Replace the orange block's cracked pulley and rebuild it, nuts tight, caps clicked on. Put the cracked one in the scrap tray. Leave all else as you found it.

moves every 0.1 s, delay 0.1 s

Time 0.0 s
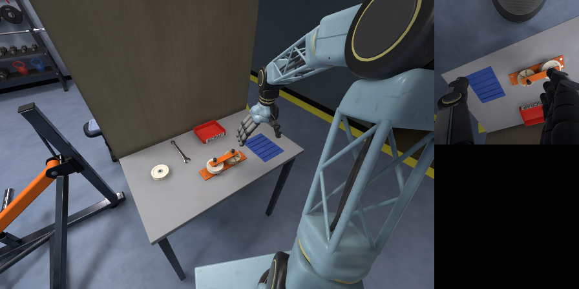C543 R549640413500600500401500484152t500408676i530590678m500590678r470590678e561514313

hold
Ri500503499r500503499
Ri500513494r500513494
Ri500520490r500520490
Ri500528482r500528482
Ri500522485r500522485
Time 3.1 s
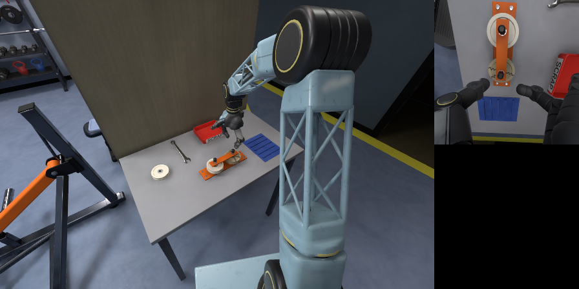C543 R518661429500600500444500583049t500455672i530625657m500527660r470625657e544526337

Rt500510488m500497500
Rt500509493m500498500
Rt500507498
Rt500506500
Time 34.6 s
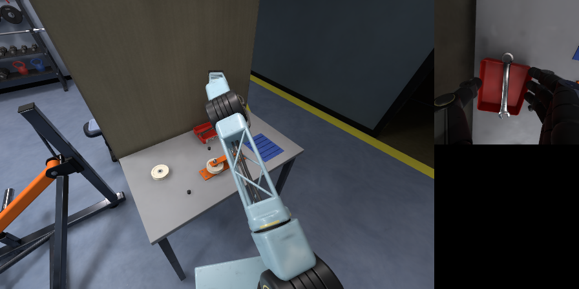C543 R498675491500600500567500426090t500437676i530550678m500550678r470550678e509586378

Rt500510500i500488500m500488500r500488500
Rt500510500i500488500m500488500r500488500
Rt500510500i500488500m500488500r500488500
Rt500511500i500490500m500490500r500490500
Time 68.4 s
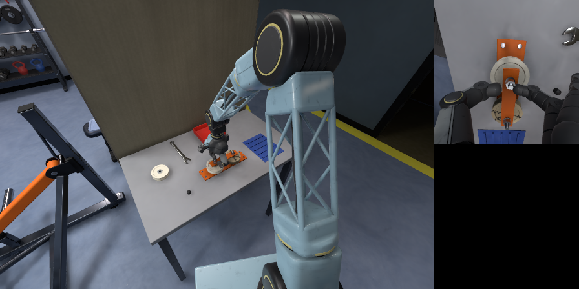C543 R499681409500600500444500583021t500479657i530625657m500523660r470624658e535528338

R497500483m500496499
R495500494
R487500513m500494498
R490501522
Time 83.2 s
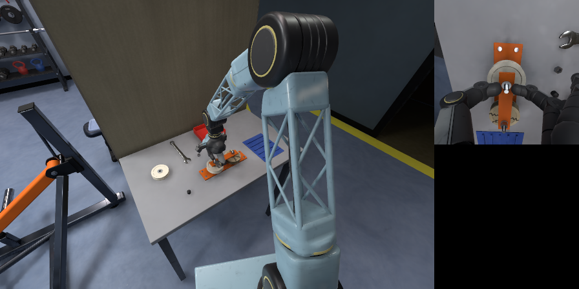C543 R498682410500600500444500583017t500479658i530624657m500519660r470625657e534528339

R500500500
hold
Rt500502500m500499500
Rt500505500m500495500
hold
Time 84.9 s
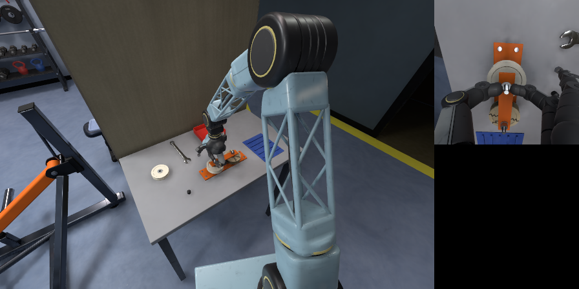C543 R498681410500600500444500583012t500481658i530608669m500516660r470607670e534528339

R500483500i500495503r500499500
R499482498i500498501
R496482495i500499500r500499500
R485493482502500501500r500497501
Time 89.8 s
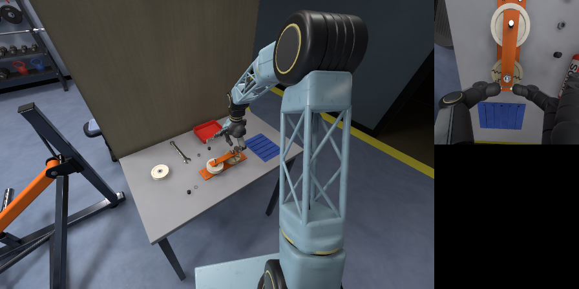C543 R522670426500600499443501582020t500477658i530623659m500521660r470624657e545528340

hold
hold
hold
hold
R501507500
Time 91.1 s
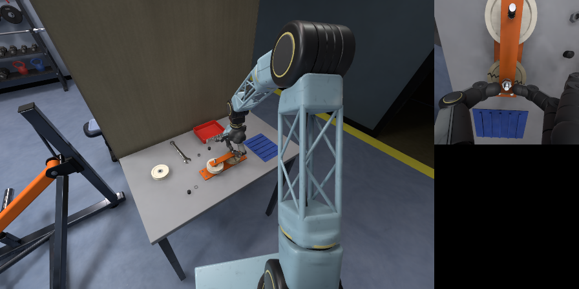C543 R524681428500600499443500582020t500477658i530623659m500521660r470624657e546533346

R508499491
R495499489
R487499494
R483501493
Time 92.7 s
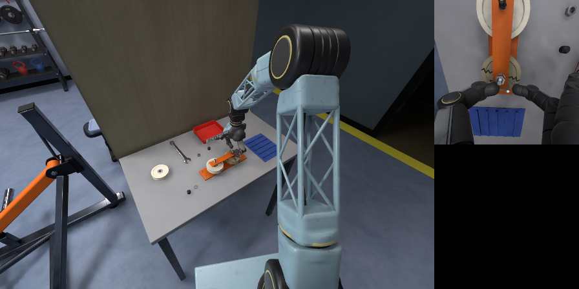C543 R522681432500600500443500583022t500475659i530622659m500521660r470624657e546535349

R515500476t500504498
R508498475t500502499
R493499487t500500501
R484501493t500499501
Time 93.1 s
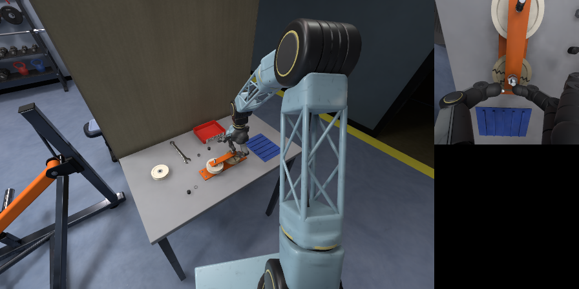C543 R525680426500600501444499583020t500478657i530622659m500522660r470624657e547532345

R485501488
R493499484m500497499
R497500486m500495499
R492501501
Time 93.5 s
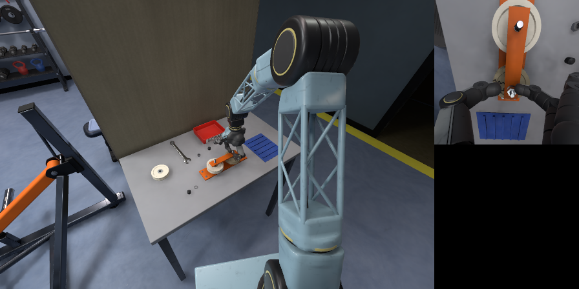C543 R521680421500600500443500582024t500478658i530622659m500525661r470624657e545530343

R486501517m500493498
R494501521m500497499
R508500515m500501500
R517499511
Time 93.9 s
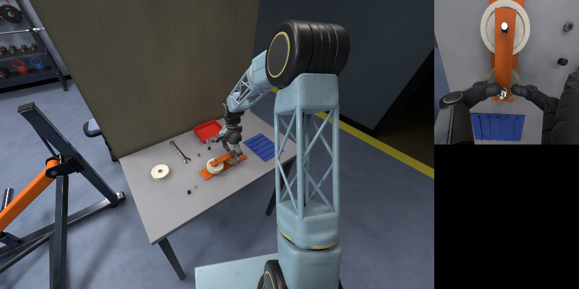C543 R518681426500600499443501582019t500477658i530622659m500519660r470624657e544532345

R515500516
R506501518t500502499
R500501515
R507500496t500504498
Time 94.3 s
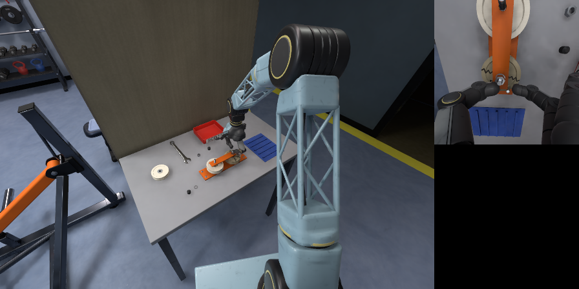C543 R523681432500600500443500583022t500475659i530622659m500520660r470624657e546535348

R514500476t500504498
R508499475
R493499487t500501500
R484501493t500499501
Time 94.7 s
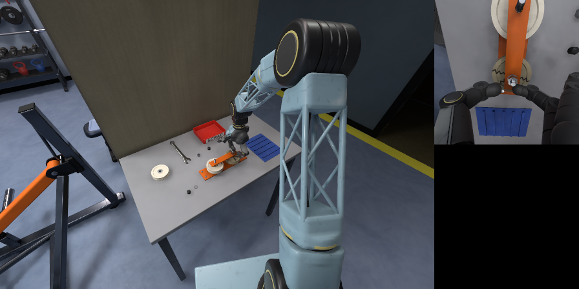C543 R526681426500600500444499583019t500478657i530622659m500521660r470624657e547532346

R484501488
R493500484m500497499
R498500486m500495499
R493500501
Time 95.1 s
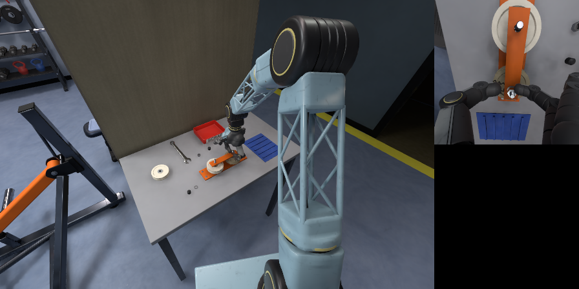C543 R521681422500600500443500582023t500478658i530622659m500524661r470624657e545530343

R486500518m500494498
R494501522
R508500515m500501500
R517499511
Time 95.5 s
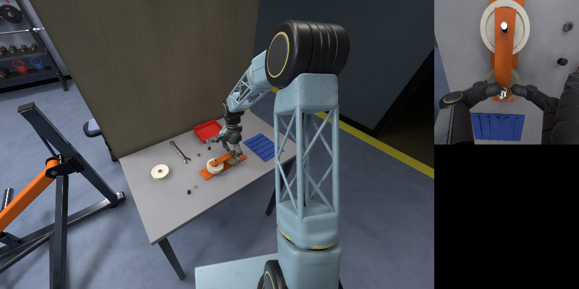C543 R518681426500600499443501582018t500477658i530622659m500518659r470624657e544532345

R514500515
R506501518t500502499
R501501515
R507500496t500503498
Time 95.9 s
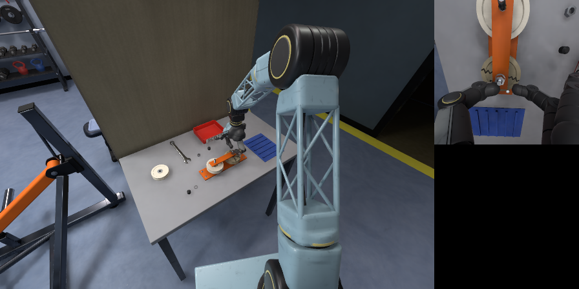C543 R523681432500600500443500582022t500475659i530622659m500520660r470624657e546535348

R514500476t500503498
R508499475t500502499
R494499488t500501500
R490501498t500500501
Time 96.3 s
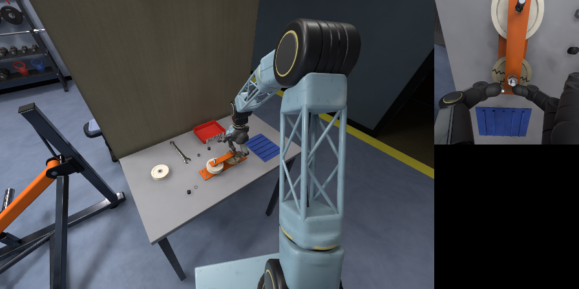C543 R525680426500600501444499583020t500478657i530622659m500522660r470624657e547532345

R493501498
Rm500498499
Rm500497499
R499500498
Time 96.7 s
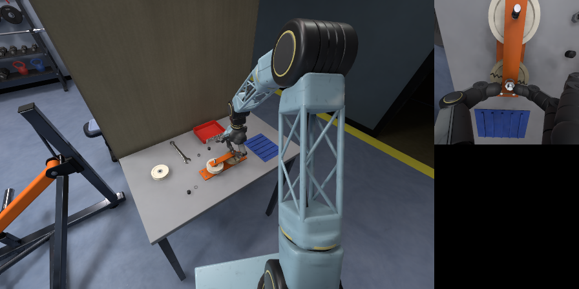C543 R523681426500600500444500583022t500478658i530622659m500522660r470624657e546532345

R495500494m500497499
R491500489m500496499
R492501484
R497500485m500494498
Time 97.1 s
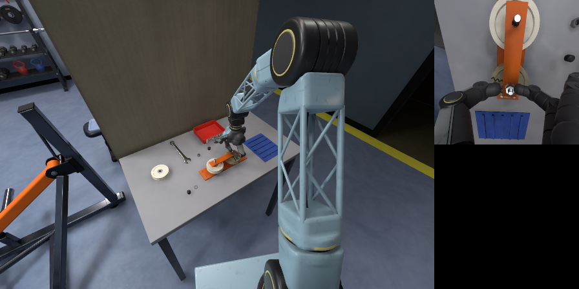C543 R521681423500600500444500583023t500478658i530622659m500524661r470624657e545531344

R493500501m500493498
R486500518
R494501522
R509500515m500502501
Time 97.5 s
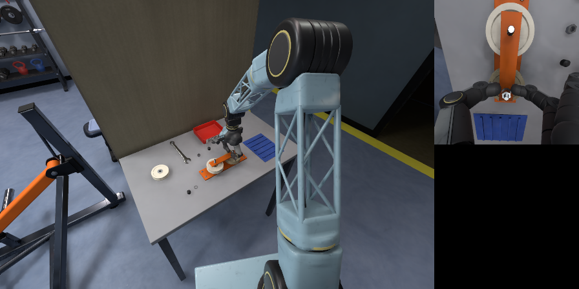C543 R517681425500600500443500582017t500478658i530622659m500518659r470624657e543531344

R517499511
R515500516m500503501
R505502518
R501501515
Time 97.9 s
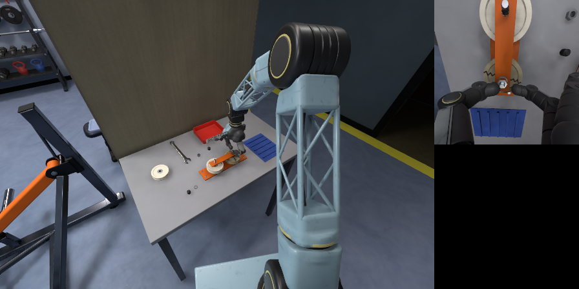C543 R523681430500600500444500583021t500475659i530622659m500520660r470624657e545534347

R507500496t500503498
R514500476
R508499475t500502499
R493499487t500501500
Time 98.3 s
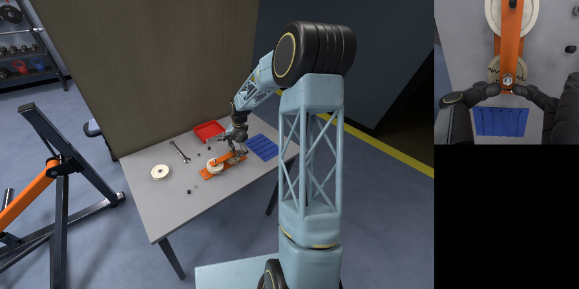C543 R526681427500600500443500582019t500478657i530622659m500520660r470624657e547533347

R485501493t500500501
R485501488
R493500484m500497499
R498500486m500495498
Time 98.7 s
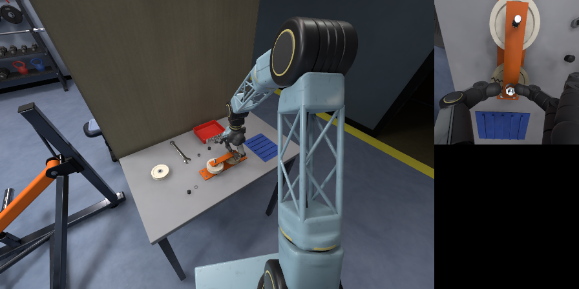C543 R521681423500600500444500583023t500478658i530622659m500524662r470624657e545531344

R493500502m500494498
R486500518m500494497
R493501521m500496498
R508500514m500501500
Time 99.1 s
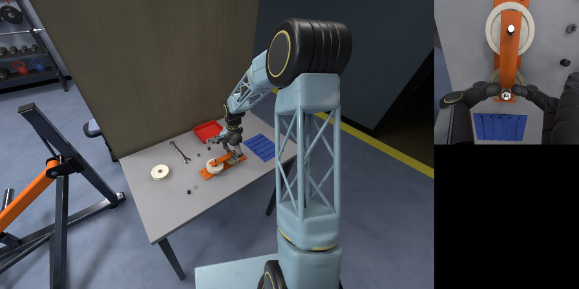C543 R517681425500600500443500582018t500478658i530622659m500519659r470624657e543532344

R517499511
R515500516t500501499
R506501519
R500500515
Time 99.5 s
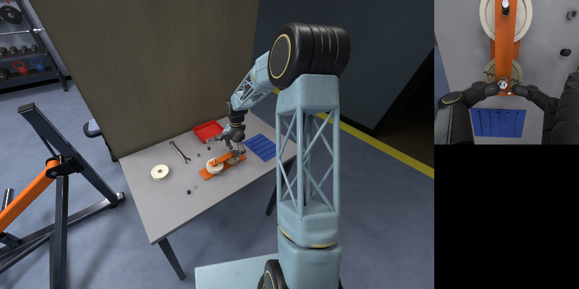C543 R522681430500600500443500583022t500475659i530622659m500520660r470624657e545534347

R507500496t500504498
R514500476
R508498475
R493499487t500500501
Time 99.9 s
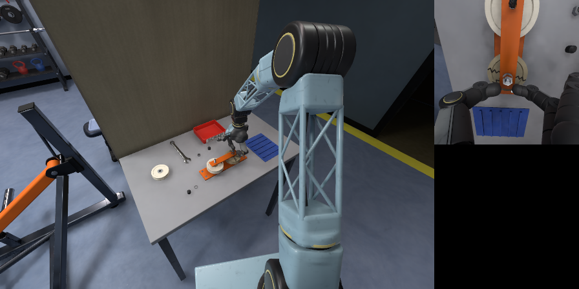C543 R526681427500600500443500582019t500478657i530622659m500520660r470624657e547533347

R485501493
R485501488
R493499484t500499500m500497500
R498500486m500495499
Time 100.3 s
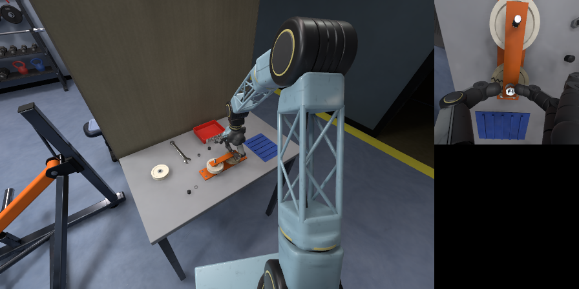C543 R521681423500600500444500583023t500478658i530622659m500524661r470624657e545531344

R492500502m500494499
R486500518m500493498
R494501521m500496498
R509501515m500500499
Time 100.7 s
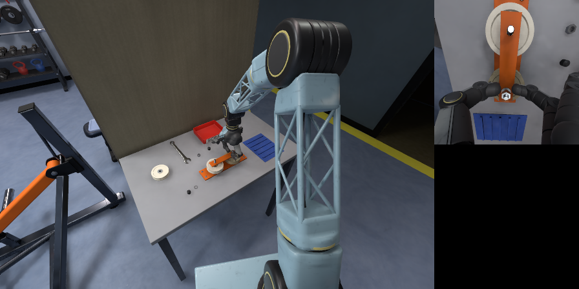C543 R517681425500600500443500582018t500477658i530622659m500519660r470624657e543531344

R517499511m500502500
R514500515t500501500
R505501518t500503499
R500500516
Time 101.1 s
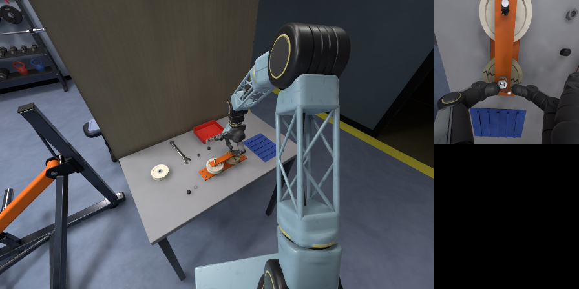C543 R522681430500600500443500582022t500475659i530622659m500520660r470624657e545534347

R505500502
R511500486t500503499
R504498480t500502499
R490499483t500501500
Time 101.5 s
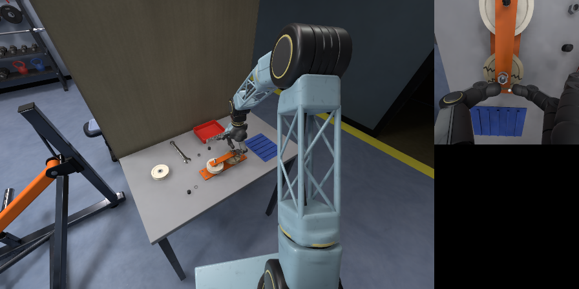C543 R525681430500600500444500583019t500478658i530622659m500520660r470624657e546534348

R487500491t500499500
hold
R501500500
hold
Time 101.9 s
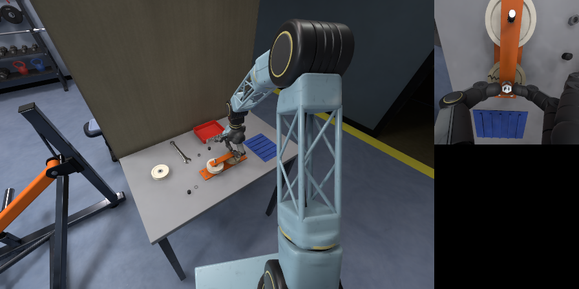C543 R522680426500600500443500582019t500478658i530622659m500520660r470624657e545532345

hold
hold
hold
R500499500500512500500
R500498500500525500500
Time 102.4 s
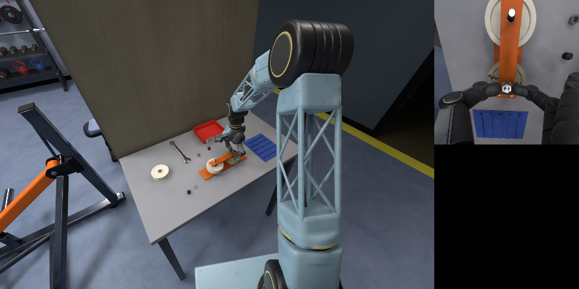C543 R522681426500600500443500582020t500477658i530622659m500520660r470624657e545532345

R499498500500533500500e489498497
R499498500500536499500
R500498500500538499500
R500497501500537500500
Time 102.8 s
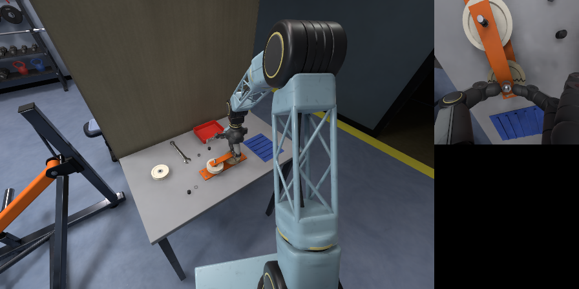C543 R521680426500600500482500598020t500477658i530622659m500520660r470624657e540532344

R500497501500533500500
R500498501500528500500t500502500i500502498m500499500
R499499500500517500500t500505500m500496500
hold
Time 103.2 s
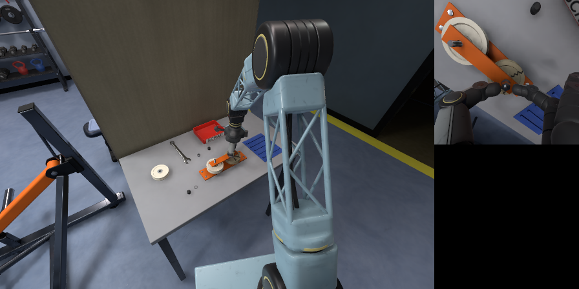C543 R521679427500600500530500595020t500477658i530622659m500520660r470624657e534531343

Rt500504500i500503497m500496500
Rt500504500m500495500
Rt500498500
Rt500499500m500500501
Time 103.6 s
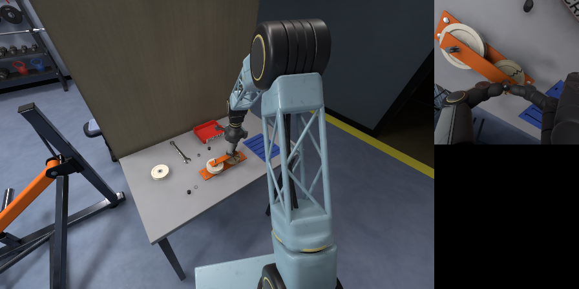C543 R521679427500600500535500594011t500482658i530621660m500516660r470624657e534531343

Rt500501498i500503497m500498498r500499501
Rt500503498i500499500m500497498r500494505
Rt500504499i500498502m500496498r500493506
Rt500504499i500498502r500492506
Ri500499501m500495498r500492506
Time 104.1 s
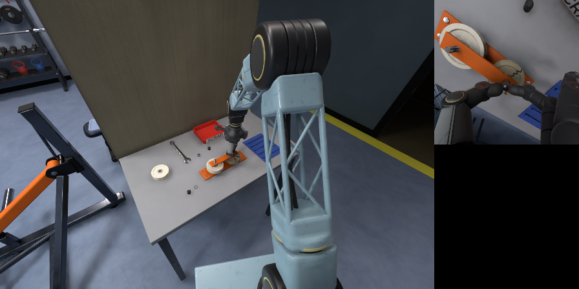C543 R521679427500600500535500594010t500481658i530617664m500514659r470620661e534531343

R500500500t500504498i500497502m500494497r500492506
R500500500500503500500t500505498i500495503m500493497r500492505
R500500500500516500500i500495504m500492496r500492505
R500500500500531499500t500506497i500493505r500492505
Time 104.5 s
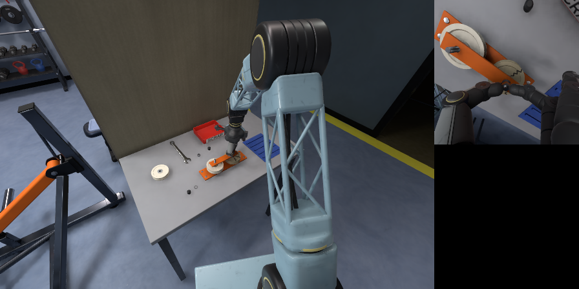C543 R521679427500600500536500593010t500482658i530614666m500515660r470611668e534531343

R500500500500539499500i500492505m500491496r500492505
R500500500500537500500i500495503r500492505
R500500500500524500500i500497502r500494503
R500500500500507500500i500496502r500496502
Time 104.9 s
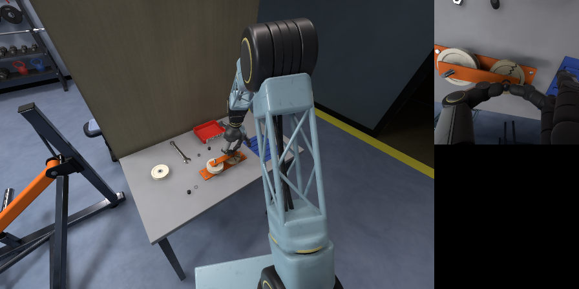C543 R522679426500600500575501566009t500482658i530606671m500515660r470601674e528532342

R500500500500486500500
R500500500500471500500i500497501r500497501
R500500500500463500500i500497501
R500500500500461500500i500496502
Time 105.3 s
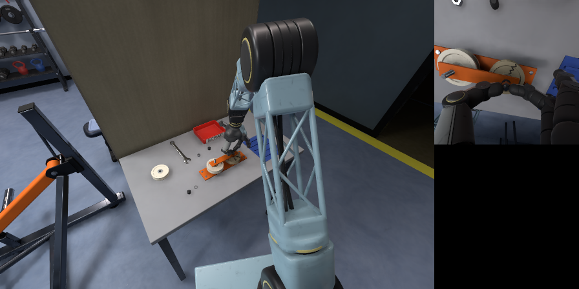C543 R521679426500600500567500574009t500482658i530602673m500515660r470597676e529531342

R499500500500462500500i500495502r500499500
R499500500500462501500
R499500500500462501500i500496501
R500500500500462501500
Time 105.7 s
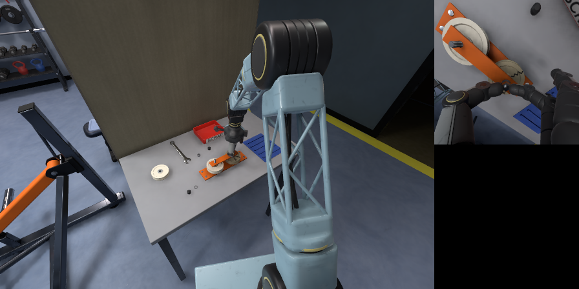C543 R521679427500600500519500598009t500482658i530597675m500515660r470594676e535531343

R500500500500462500500
R500500500500464500500
R499499500500472500500
R500498500500481500500
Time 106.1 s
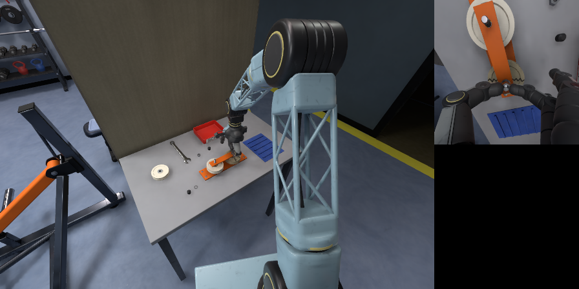C543 R521679426500600500465500594009t500482658i530594676m500514660r470594676e542531344

R500497500500487500500
R500496500500490501500
hold
R500499500500498500500
